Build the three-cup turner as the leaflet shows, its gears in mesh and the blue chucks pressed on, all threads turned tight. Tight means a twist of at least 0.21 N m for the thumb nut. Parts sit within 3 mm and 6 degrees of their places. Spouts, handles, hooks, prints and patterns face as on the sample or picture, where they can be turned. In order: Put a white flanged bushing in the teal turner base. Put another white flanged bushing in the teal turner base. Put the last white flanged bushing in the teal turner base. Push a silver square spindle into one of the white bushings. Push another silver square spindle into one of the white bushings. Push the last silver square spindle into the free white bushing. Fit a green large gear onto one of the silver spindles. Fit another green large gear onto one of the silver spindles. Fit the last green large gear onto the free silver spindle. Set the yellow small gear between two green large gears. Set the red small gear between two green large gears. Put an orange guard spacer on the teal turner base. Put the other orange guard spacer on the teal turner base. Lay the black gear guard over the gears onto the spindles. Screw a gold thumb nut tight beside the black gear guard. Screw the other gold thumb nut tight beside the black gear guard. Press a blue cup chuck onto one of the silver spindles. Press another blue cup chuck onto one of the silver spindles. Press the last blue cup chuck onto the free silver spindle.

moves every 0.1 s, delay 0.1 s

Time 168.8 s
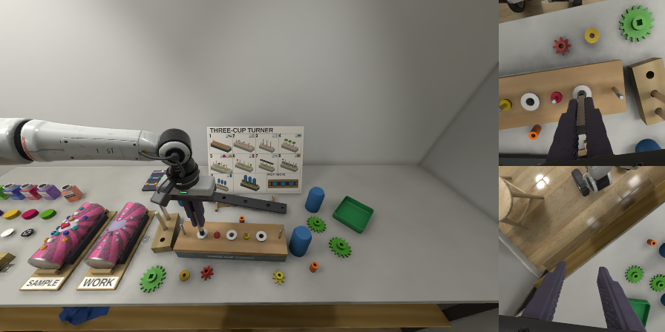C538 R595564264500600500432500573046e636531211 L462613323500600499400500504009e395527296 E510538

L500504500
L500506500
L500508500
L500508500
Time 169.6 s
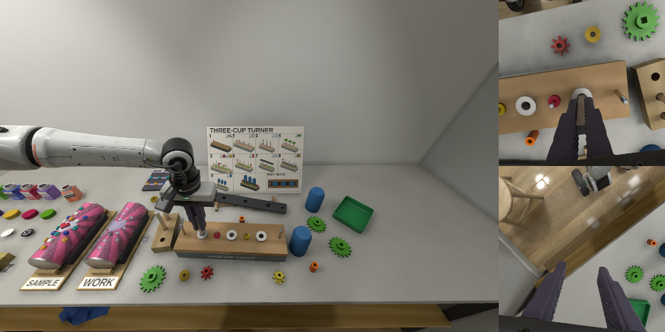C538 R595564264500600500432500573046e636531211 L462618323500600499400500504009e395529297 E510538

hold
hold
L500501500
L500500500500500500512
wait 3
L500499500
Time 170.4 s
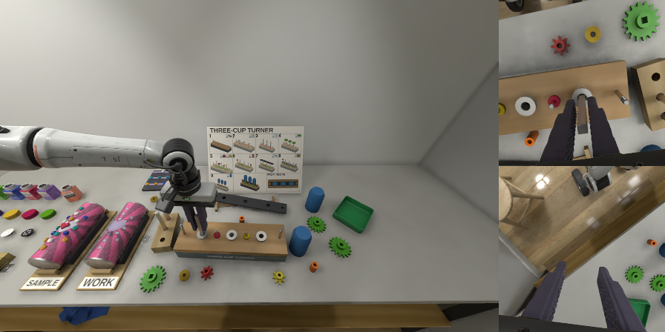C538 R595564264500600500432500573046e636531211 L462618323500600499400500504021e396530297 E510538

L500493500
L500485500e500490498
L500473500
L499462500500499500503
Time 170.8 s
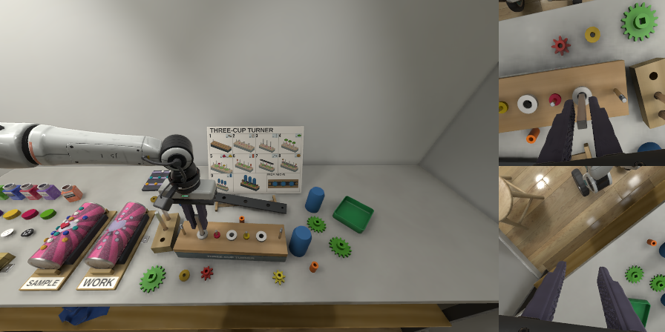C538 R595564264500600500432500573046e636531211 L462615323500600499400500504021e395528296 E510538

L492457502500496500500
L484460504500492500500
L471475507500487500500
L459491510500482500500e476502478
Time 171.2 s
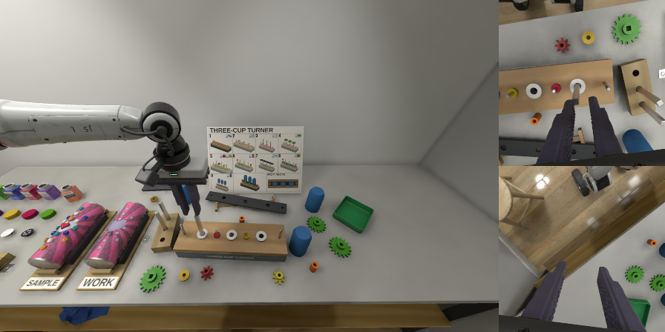C538 R595564264500600500432500573046e636531211 L459597324500600500400500498021e391522292 E510538

L453501511500480500500e476506477
L454506511500480501500e479509479
L458515511500481501500e483512483
L464522509500483500500e487511486
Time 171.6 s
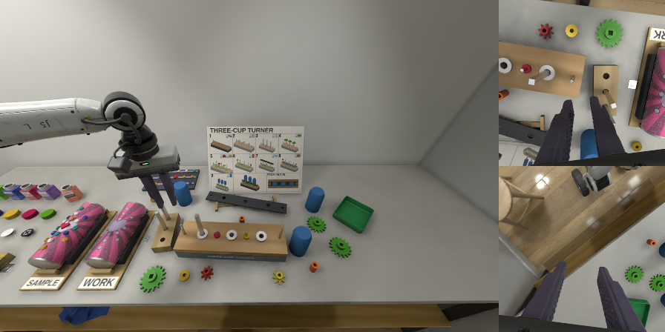C538 R595564264500600500432500573046e636531211 L439596329500600500405500469024e381524282 E510538

L473520507500488500500e491509490
L483514504500493501500
L493507502501496501500
L499502500
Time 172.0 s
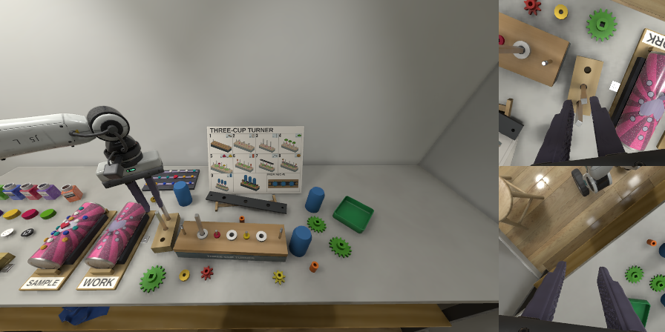C538 R595564264500600500432500573046e636531211 L427604332500600499413500451024e377529277 E510538

L500500500
hold
hold
hold
L500504500
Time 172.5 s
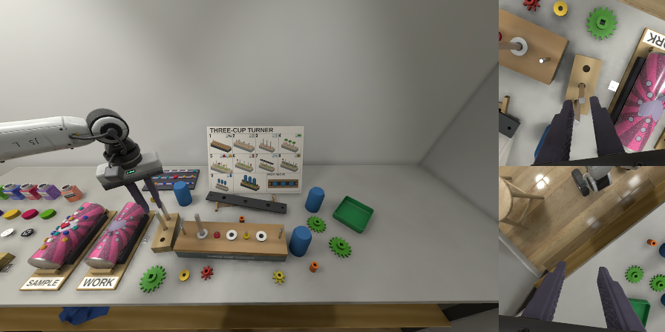C538 R595564264500600500432500573046e636531211 L427605332500600500413500450024e376529276 E510538

L500509500
L500517500499501500500
L500524500
L500529500500501500500
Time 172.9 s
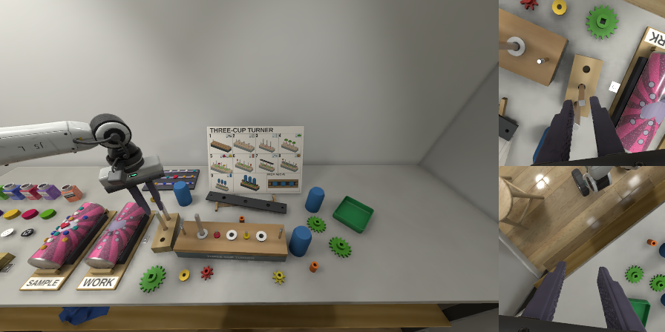C538 R595564264500600500432500573046e636531211 L427609332500600500413500451024e377530277 E510538

L500530500501502500500
L500528500
L500523500
L500516500
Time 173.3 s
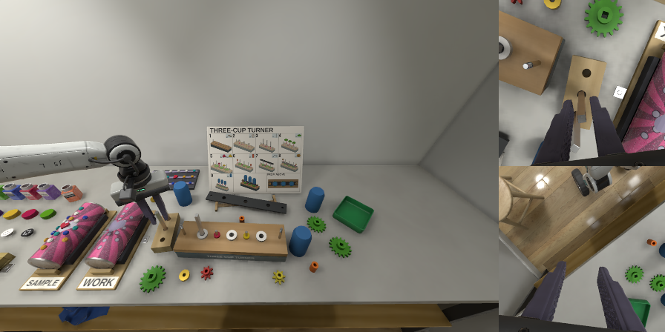C538 R595564264500600500432500573046e636531211 L427622332500600500412500453024e377534279 E510538

L500509500
hold
hold
L500500500500500500476
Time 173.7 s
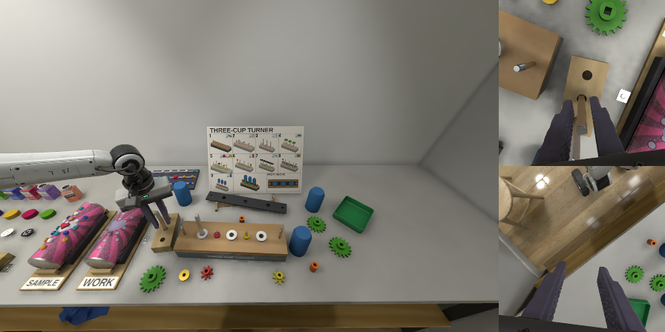C538 R595564264500600500432500573046e636531211 L426626332500600500412500452024e378535280 E510538

hold
hold
hold
hold
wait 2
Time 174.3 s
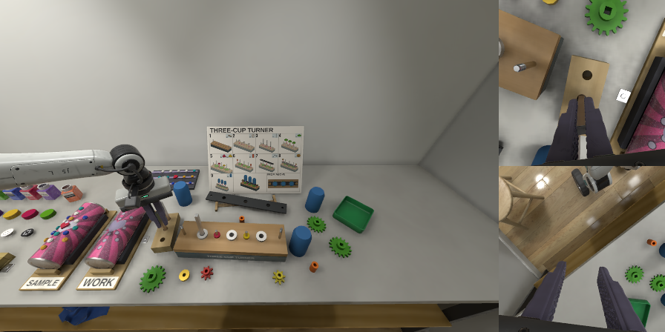C538 R595564264500600500432500573046e636531211 L427626332500600500412500452009e378535280 E510538

hold
L500492500
L500483500
L501471500500501500500e498490496
L502462501500502500500e499486496
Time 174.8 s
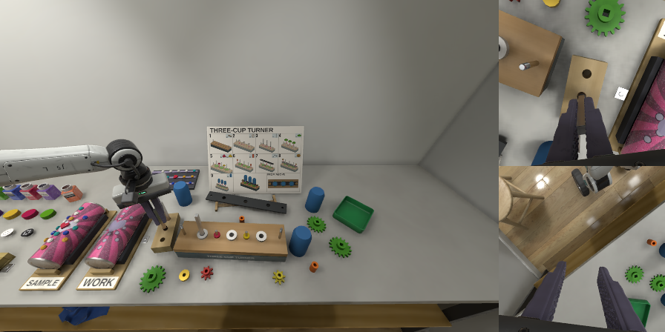C538 R595564264500600500432500573046e636531211 L427621332500600500412500453009e377534279 E510538

L510464504499504500500
L521472508499507500500
L535485515500510500500
L545496518500511500500
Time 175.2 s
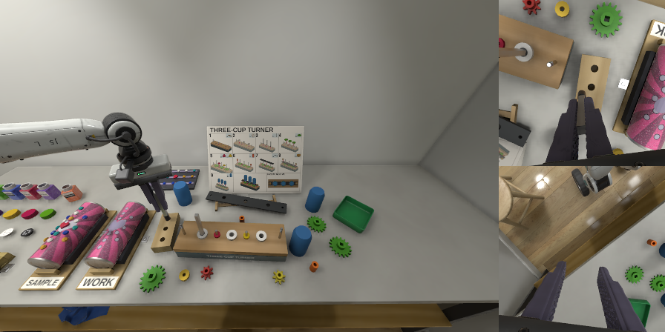C538 R595564264500600500432500573046e636531211 L433607335500600500408500460009e380528281 E510538

L549500514500511500500
L550500508501511500500
L551500500501511500500e532494523
L551500493500511499500e532494520
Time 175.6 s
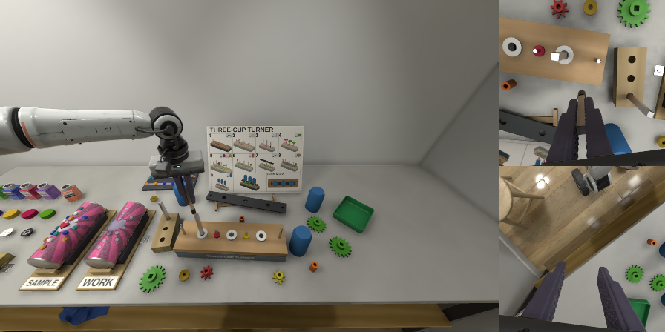C538 R595564264500600500432500573046e636531211 L455607340499600500403499477009e394526295 E510538

L548500483500511499500e527495515
L544500475500511499500
L539500470500511500500
L535500470500510500500
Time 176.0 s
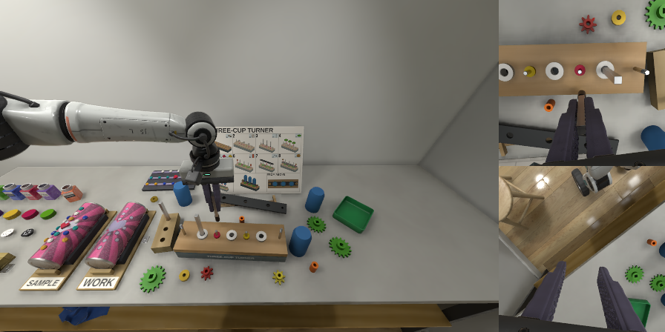C538 R595564264500600500432500573046e636531211 L476607331500600500400500494009e407524302 E510538

L526500478500507499500
L516500486500504499500
L507500493
L502500498499501500500
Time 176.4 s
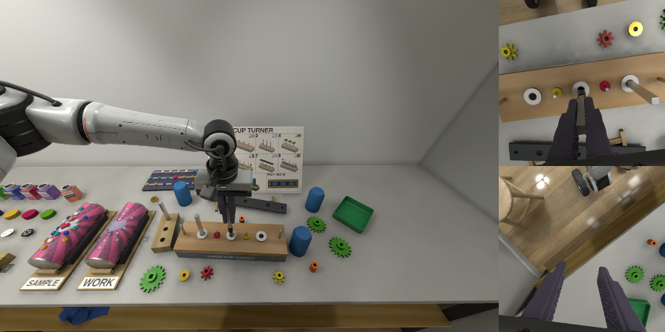C538 R595564264500600500432500573046e636531211 L486607322500600500400500503009e415523305 E510538

hold
L500500501500500500500
hold
hold
L499503500
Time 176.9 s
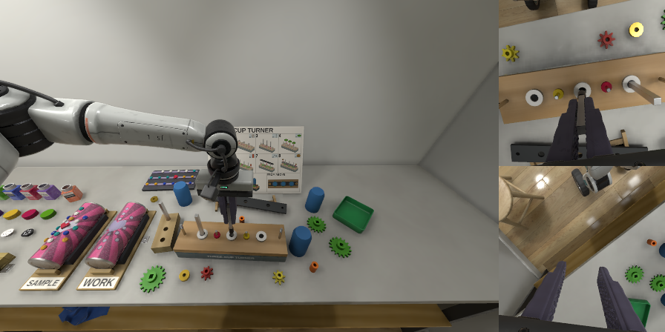C538 R595564264500600500432500573046e636531211 L486607322500600500400500504009e415523306 E510538

L499507500
L500508500
L500508500
L500507500
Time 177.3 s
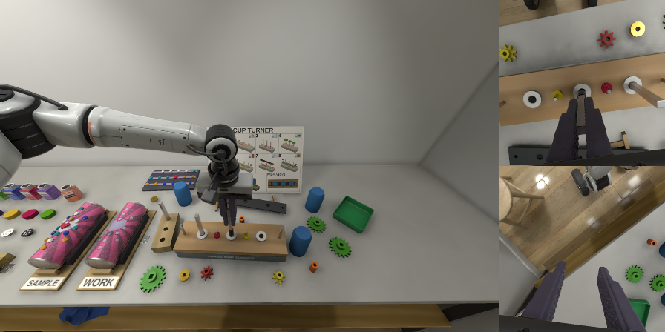C538 R595564264500600500432500573046e636531211 L486610322500600500400500504009e415524306 E510538

L500506500
L500504500
L500502500
hold
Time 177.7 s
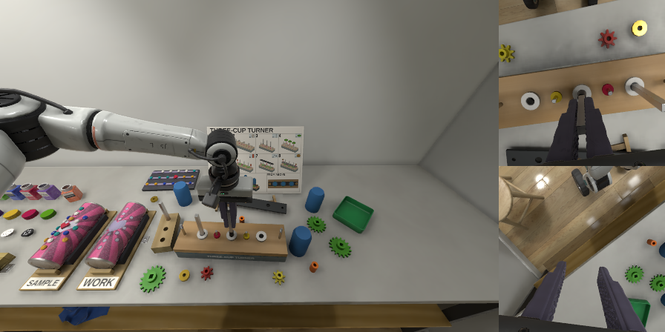C538 R595564264500600500432500573046e636531211 L486612322500600500400500504009e415526306 E510538

hold
L500501500
L500503500
L500505500e501498500
L500506500
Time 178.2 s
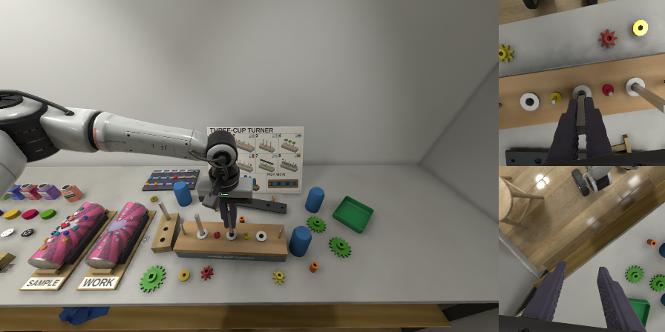C538 R595564264500600500432500573046e636531211 L486613322500600500400500504009e415526306 E510538

L500506500
L500508500
L500508500
L500507500
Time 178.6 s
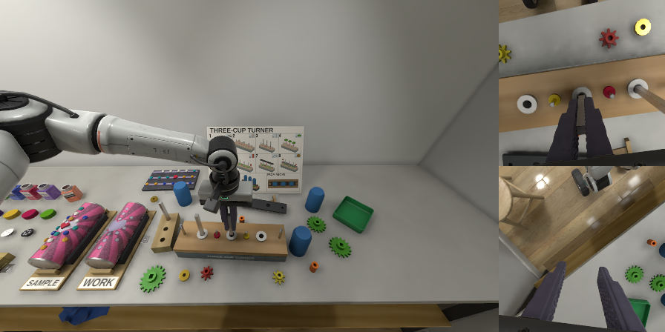C538 R595564264500600500432500573046e636531211 L486617322500600500400500504009e416526307 E510538

L500504500
L500502500
L500501500
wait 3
L500500500500500500512
hold
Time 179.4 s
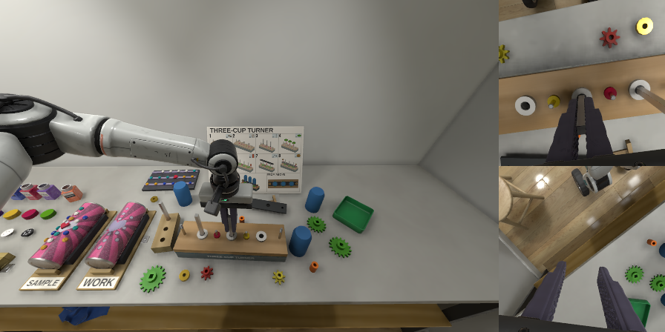C538 R595564264500600500432500573046e636531211 L486618322500600500400500504009e416528307 E510538

hold
hold
L500498500
L500492500
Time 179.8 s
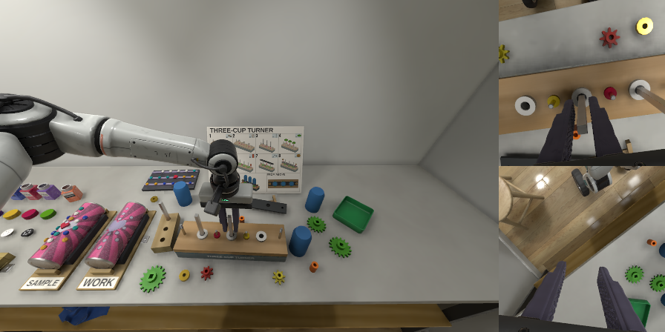C538 R595564264500600500432500573046e636531211 L486618322500600500400500504021e416528307 E510538

L500484500
L500471500
L498460500500499500503
L490458504500493500500
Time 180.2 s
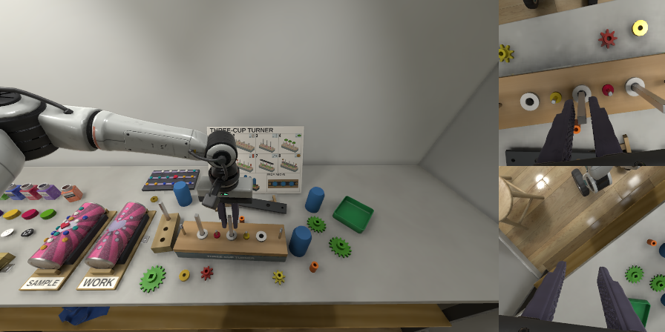C538 R595564264500600500432500573046e636531211 L486611322500600500400500504021e415524306 E510538

L479464507500486500500
L469478510500481500500e474489485
L463490512500477500500e473495485
L460497513499475500500e473501485
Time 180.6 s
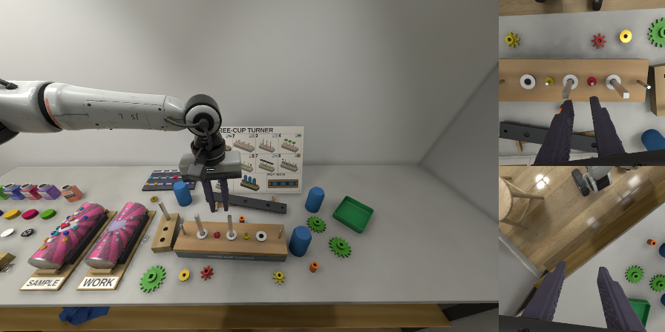C538 R595564264500600500432500573046e636531211 L477595325500600501401501485024e407518301 E510538

L460500513499475500500
L460501513500476501500
L459501513500476501500
L460502513500475501500
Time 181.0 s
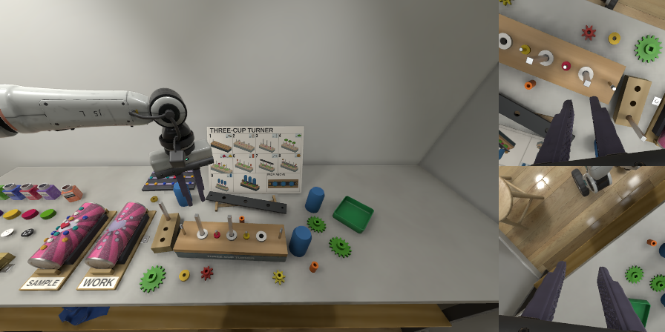C538 R595564264500600500432500573046e636531211 L460595331500600500414500449024e395519293 E510538

L460504513500475501500
L460509513500476500500e483505485
L461513513501476500500
L463516512501476501500
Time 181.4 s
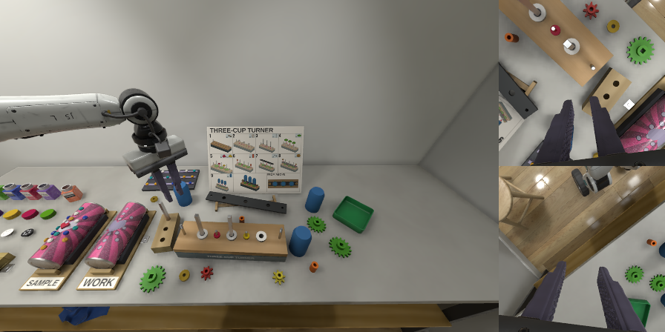C538 R595564264500600500432500573046e636531211 L441597337501600499440500420024e386522287 E510538

L466518511500478501500
L475514509500484500500
L484508505500491500500
L493503502500496501500
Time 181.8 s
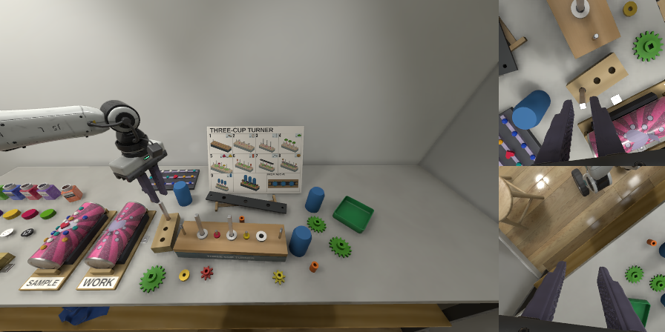C538 R595564264500600500432500573046e636531211 L427604341501600500468500405024e381526282 E510538

L498501501
hold
hold
L501504500
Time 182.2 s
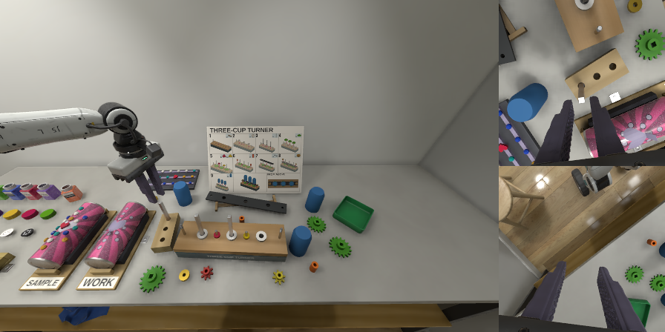C538 R595564264500600500432500573046e636531211 L425605342500600500472499404024e381526282 E510538

L501509500
L500517500500499500500
L500524500
L499529500501499500500
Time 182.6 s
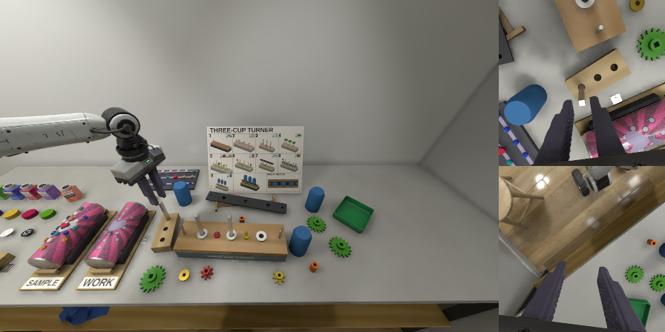C538 R595564264500600500432500573046e636531211 L425609342500600500472499404024e381528283 E510538

L499530500
L500528500500499499500e503504504
L501523501e503504504
L500515501e502504503
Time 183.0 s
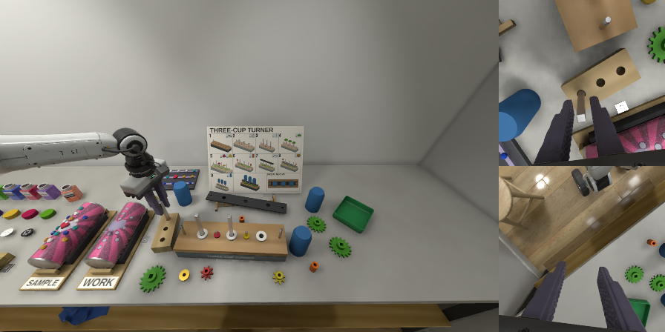C538 R595564264500600500432500573046e636531211 L425622342500600500473500404024e382531285 E510538

L499509500e502503503
hold
hold
L501500500500499500476
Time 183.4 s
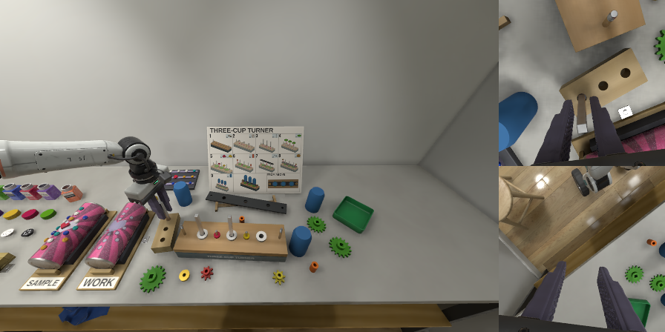C538 R595564264500600500432500573046e636531211 L425627342500600500474500404024e383533286 E510538

hold
hold
hold
hold
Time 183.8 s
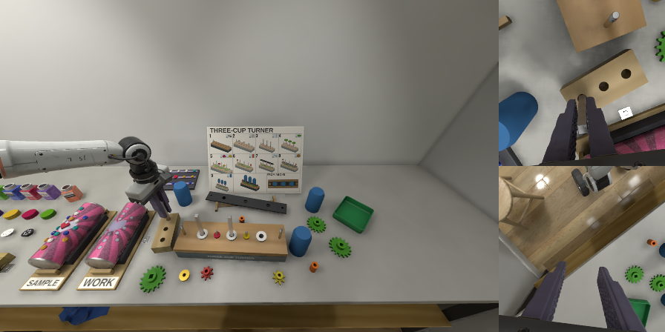C538 R595564264500600500432500573046e636531211 L425627342500600500474500403009e383533286 E510538

hold
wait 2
L500493499
L500484500
L500472500
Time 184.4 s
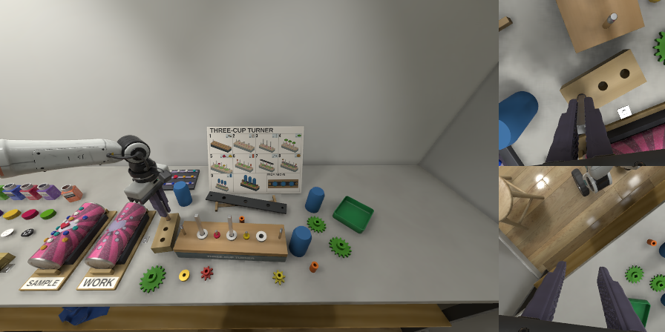C538 R595564264500600500432500573046e636531211 L425624342500600500474500403009e383532285 E510538

L500463500
L502458501
L508459501500499500500
L522472503500497501500
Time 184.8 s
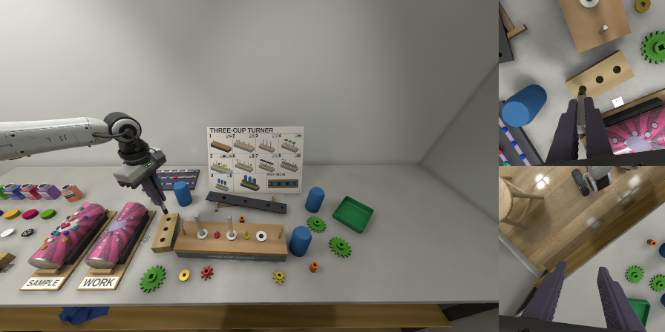C538 R595564264500600500432500573046e636531211 L426608342501600500475500403009e381528283 E510538

L536486506500497501500e522487520
L545495508500497500500e528487524
L549498508500497499500
L550500505500496499500
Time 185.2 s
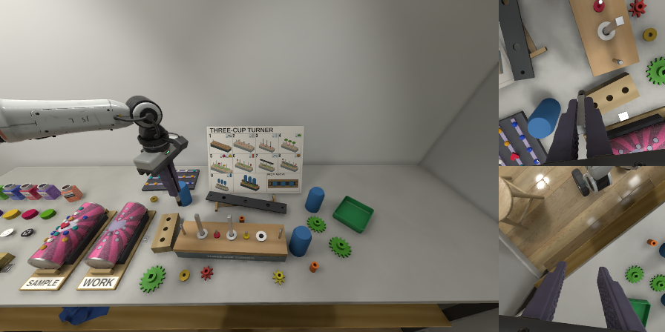C538 R595564264500600500432500573046e636531211 L442602345500600500479500402009e389523290 E510538

L550501502500496499500
L550500498501497500500
L550500493500497500500
L550499490500497499500
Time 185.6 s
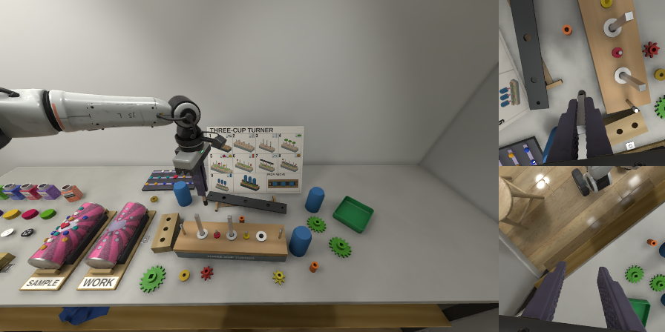C538 R595564264500600500432500573046e636531211 L465602345499600500485500401009e404521300 E510538

L549500487500497499500e533495512
L547502483500497499500e531494509
L544504479500497500500
L542506474500497500500
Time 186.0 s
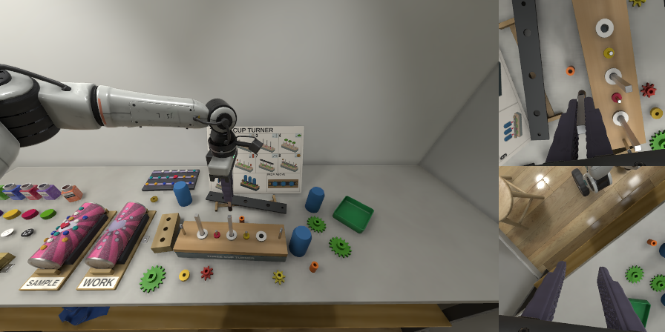C538 R595564264500600500432500573046e636531211 L486602338500600500490500401009e419519306 E510538

L540508471500497499500
L538508471500497499500
L535507473500497499500
L526504481
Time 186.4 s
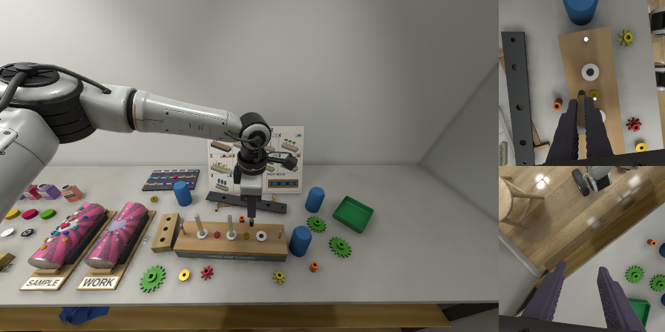C538 R595564264500600500432500573046e636531211 L504606326500600500494500400009e432519308 E510538

L515502488500499500500
L507501495
hold
L500500500
